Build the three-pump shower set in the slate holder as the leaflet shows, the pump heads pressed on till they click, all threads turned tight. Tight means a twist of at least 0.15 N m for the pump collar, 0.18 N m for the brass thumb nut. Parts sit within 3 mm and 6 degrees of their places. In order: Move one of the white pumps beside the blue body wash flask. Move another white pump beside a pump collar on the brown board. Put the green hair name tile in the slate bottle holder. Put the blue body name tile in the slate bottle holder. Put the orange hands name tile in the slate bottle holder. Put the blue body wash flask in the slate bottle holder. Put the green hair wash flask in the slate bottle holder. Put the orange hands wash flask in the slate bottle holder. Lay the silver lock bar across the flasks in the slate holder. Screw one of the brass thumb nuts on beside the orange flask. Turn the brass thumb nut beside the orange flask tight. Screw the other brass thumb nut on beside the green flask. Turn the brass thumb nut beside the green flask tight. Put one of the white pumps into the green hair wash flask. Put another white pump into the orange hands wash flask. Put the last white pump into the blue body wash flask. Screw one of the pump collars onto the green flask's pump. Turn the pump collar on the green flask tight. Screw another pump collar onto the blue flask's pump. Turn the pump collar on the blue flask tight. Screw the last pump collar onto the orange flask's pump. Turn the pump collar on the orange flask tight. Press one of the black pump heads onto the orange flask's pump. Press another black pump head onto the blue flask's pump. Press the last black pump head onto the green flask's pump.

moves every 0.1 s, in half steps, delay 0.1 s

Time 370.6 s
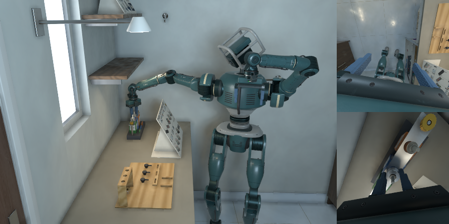C520 R432689755500600499580501560032e504613750 L600610586500600500405500532110e673567599

R499504498500604502500e500494500
R498504500498604500500
R498504500498604500500
R498502500500606500500
R499502498500604500500
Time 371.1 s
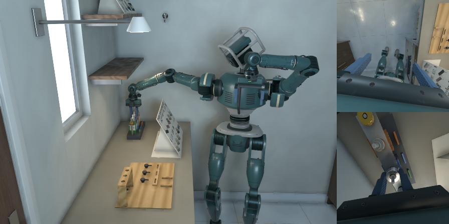C520 R432690755500600499595500468032e503610748 L600610586500600500405500532110e673567599

R498502500500604500500e497494495
R498502500500600500500
R498502500500588500500
R498502500500568500510
R498502500500540500500
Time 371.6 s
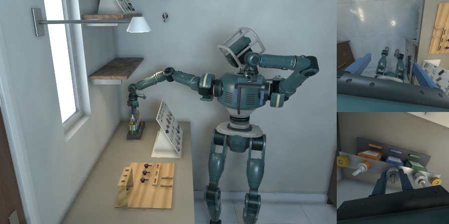C520 R432690755500600499536499407032e502607747 L600610586500600500405500532110e673567599

hold
R500500500500502500500
R502500500500496500500
R502500500500472500500
R500500500500444500500
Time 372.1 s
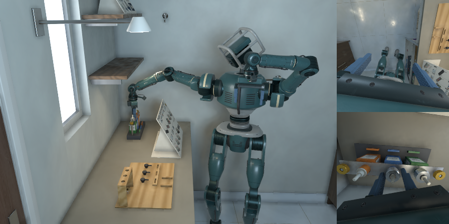C520 R432690755499600499528499404042e501607746 L600610586500600500405500532110e673567599

R500500500500418500500e506514510
R500500500500402500500
R500500500500396500500
R500500500500394500500
R500500500500394500500e508514508
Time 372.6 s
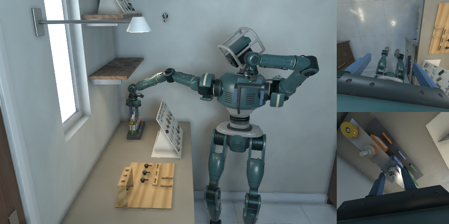C520 R432690755500600499589500455042e502609748 L600610586500600500405500532110e673567599

R500500500500394500500
R500500500500394500500
R500500500500394500500
R500500500500394500500
R500500500500394500500e507512506
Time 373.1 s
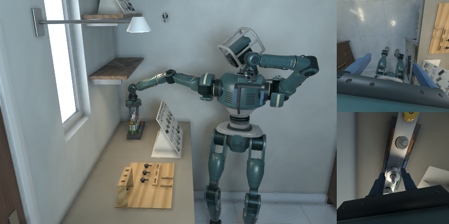C520 R432690755500600499587501550042e503612749 L600610586500600500405500532110e673567599

R500500500500394500500
R500500500500394500500
R500500502500394502500
R500500500500394502500e504510507
R500500500500394500500
